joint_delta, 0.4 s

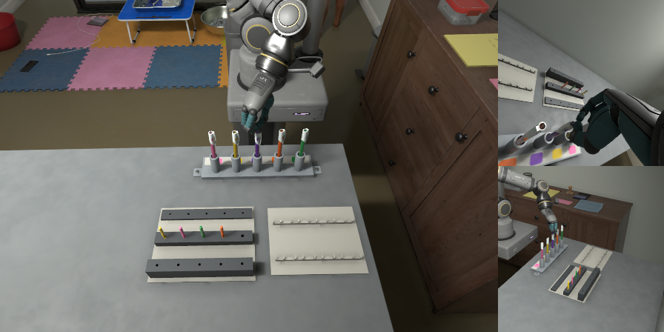R joints -77 -38 -54 141 -79 69 101, 385 -23 147, 8 -6 -100, 77 -64 10, 0, tips 15 30 90, 16 44 92, 6 37 57. Torso joints 527. Base. Camera 839 -30 602, -62 -1 -79, 0 100 -2

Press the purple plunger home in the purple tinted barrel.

R498507492505495490509500t503516491i503486490m500500498 B500500500
